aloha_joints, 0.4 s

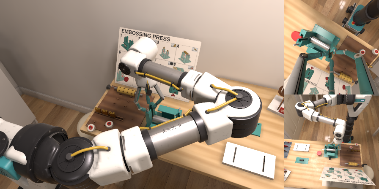R joints 101 58 -101 132 92 -85 -14, 452 -203 139, 0 0 -100, 3 100 0, 30, tips 0 -20 199, 22 12 201, -17 10 200. Torso joints 369. Base. Camera -126 -468 936, 59 30 -75, 35 -93 -9
[1.767, 1.008, -1.756, 2.310, 1.608, -1.485, -0.246, 0.17, 0.000, -0.020, 0.199, 0.022, 0.012, 0.201, -0.017, 0.010, 0.200, 0.369, 0.000, 0.000, 0.000]

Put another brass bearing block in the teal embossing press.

[1.801, 0.924, -1.708, 2.313, 1.678, -1.511, -0.458, 0.18, 0.000, -0.022, 0.199, 0.019, 0.011, 0.200, -0.018, 0.011, 0.200, 0.370, 0.000, 0.000, 0.000]
